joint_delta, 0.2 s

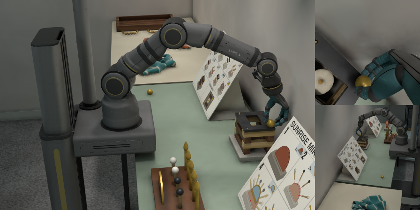R joints 15 41 2 73 4 49 -15, 574 -103 138, -35 1 -94, 94 -1 -35, 21, tips 12 22 104, 18 55 105, 3 57 105. Torso joints 556. Base. Camera 99 -1430 836, 6 91 -42, 100 -8 -3

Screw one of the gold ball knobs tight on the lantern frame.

R391492368522477495863485t503518495i499489497m500496499 B500500500
